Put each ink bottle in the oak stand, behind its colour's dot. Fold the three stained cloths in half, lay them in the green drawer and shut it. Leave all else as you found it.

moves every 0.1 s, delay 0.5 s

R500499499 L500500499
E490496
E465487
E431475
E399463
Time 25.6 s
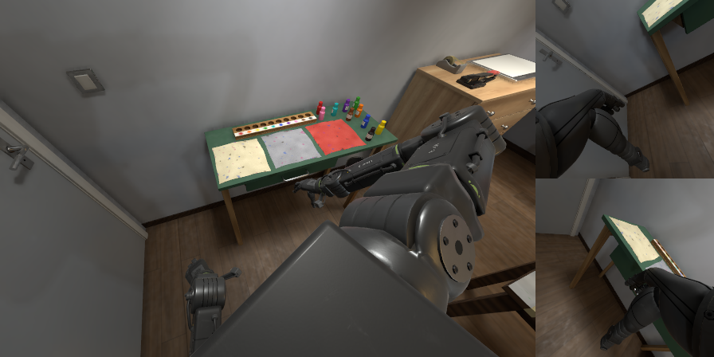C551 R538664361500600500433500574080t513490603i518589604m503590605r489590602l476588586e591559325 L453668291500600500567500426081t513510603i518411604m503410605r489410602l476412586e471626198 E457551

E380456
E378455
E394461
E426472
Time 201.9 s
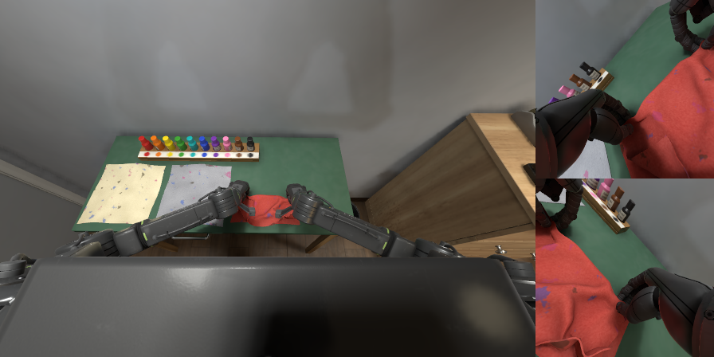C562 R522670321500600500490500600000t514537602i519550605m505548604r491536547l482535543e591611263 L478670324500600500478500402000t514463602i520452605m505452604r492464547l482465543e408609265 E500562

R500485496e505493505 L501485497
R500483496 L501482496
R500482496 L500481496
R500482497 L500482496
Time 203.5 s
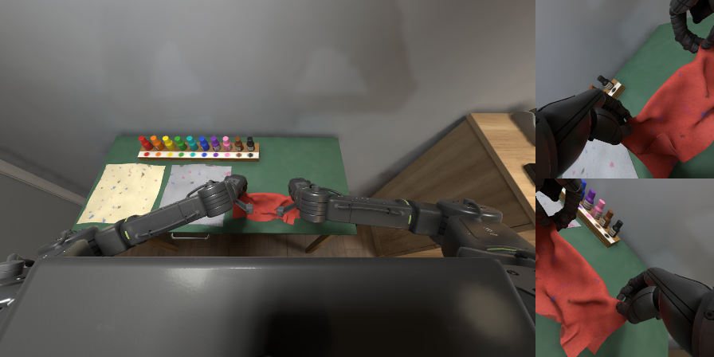C562 R521649316499600500490499599000t514537602i519550605m505548604r491536547l482535543e599594281 L478649319501600500478500402000t514464602i520452605m505453604r492464547l482465543e403606266 E500562

R502477492e479453522 L496478491e494423565
R502479492e482460515 L495479492e502434549
R501481493e486468510 L497482493e505448535
R501485493e489475507 L498485494e507459525
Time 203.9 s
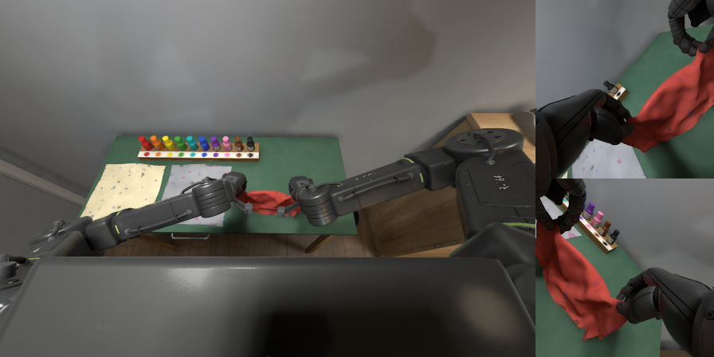C562 R522640313499600501490499599000t514537602i519550605m505548604r491536547l482535543e593567303 L480640316501600501478501403000t514464602i520452605m505453604r492464547l482465543e399597276 E500562

R500490495e493484504 L499490496e506474515
hold
R500498499 L500498499
hold
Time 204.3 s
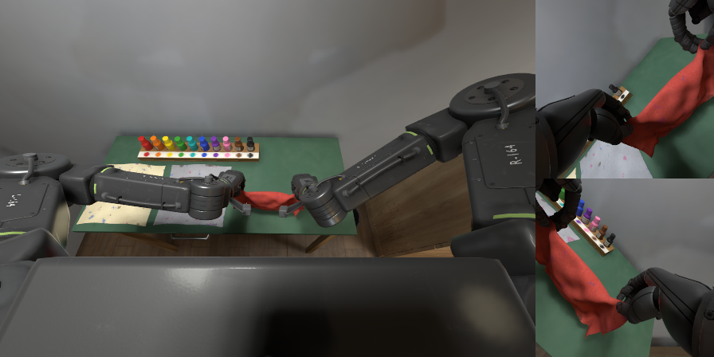C562 R523632310500600500490500600000t514537602i519550605m505548604r491536547l482535543e587552309 L478632313501600501478501402000t514464602i520452605m505453604r492464547l482465543e398573295 E500562

hold
hold
hold
hold
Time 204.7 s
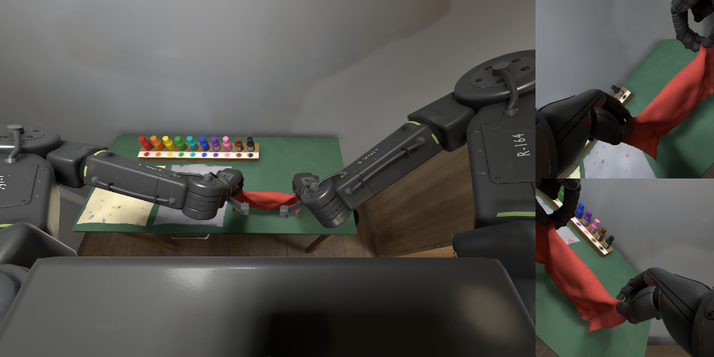C562 R523630309500600500490500600000t514537602i519550605m505548604r491536547l482535543e585548310 L478630312501600500478500402000t514464602i520452605m505453604r492464547l482465543e399567299 E500562

hold
hold
hold
hold
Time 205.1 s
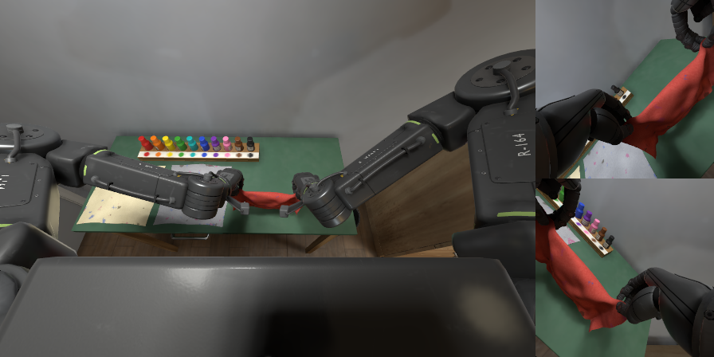C562 R523630309500600500490500600000t514537602i519550605m505548604r491536547l482535543e585548310 L478630312501600500478500402000t514464602i520452605m505453604r492464547l482465543e399567299 E500562

hold
hold
hold
hold
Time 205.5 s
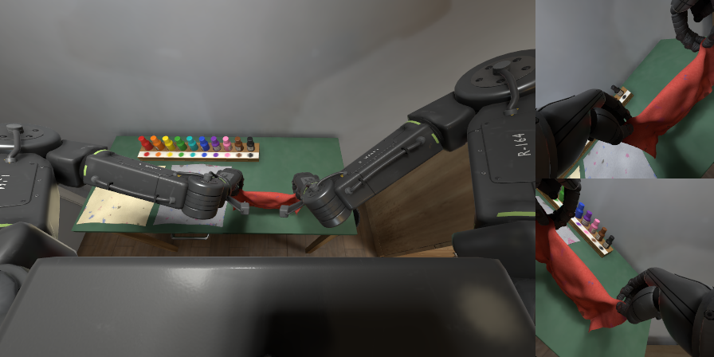C562 R523630309500600500490500600000t514537602i519550605m505548604r491536547l482535543e585548310 L478630312501600500478500402000t514464602i520452605m505453604r492464547l482465543e399567299 E500562

R500504497e495502501 L500504497
R500510494e491502504 L500510494
R500516492e485504506 L500516492
R500519491e480505507 L500520491
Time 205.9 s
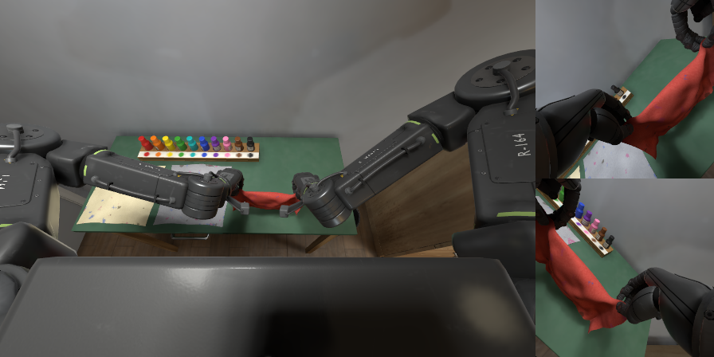C562 R523630309500600500490500600000t514537602i519550605m505548604r491536547l482535543e585548310 L478630312501600500478500402000t514464602i520452605m505453604r492464547l482465543e399567299 E500562

R500522492e484510506 L500522492
R500523495e489515503 L500523494
R501522500e495517500 L500521499
R501519505e497511500 L501519504
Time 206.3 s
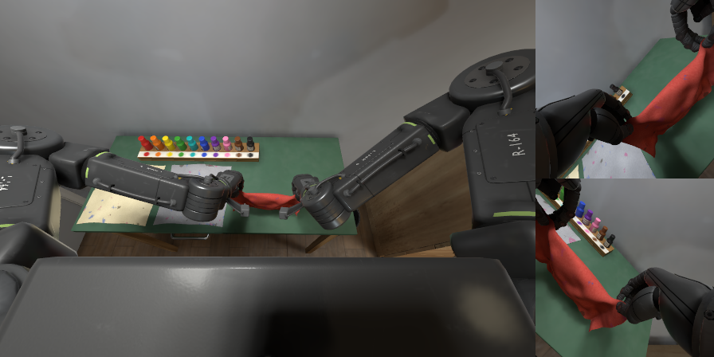C562 R522633308500600500490500600000t514537602i519550605m505548604r491536547l482535543e583549312 L478633311500600500478500402000t514464602i520452605m505453604r492464547l482465543e400569298 E500562

R501518509 L501518508
R500517512 L500517510
R500517513e504512497 L500517511
R500516513e510516494 L500516511
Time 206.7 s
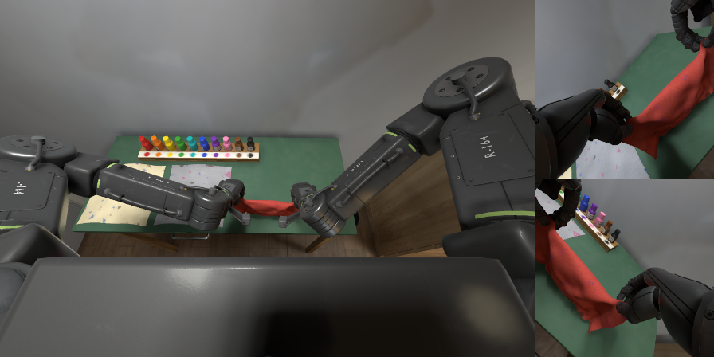C562 R523641307500600500490500600000t514537602i519550605m505548604r491536547l482535543e578554313 L478641309500600500478500402000t514464602i520452605m505453604r492464547l482465543e401573297 E500562

R501516513e514520491 L500515512
R501516513e515521490 L500515511
R501516513e513521490 L500516511
R501516513e512520490 L500517511
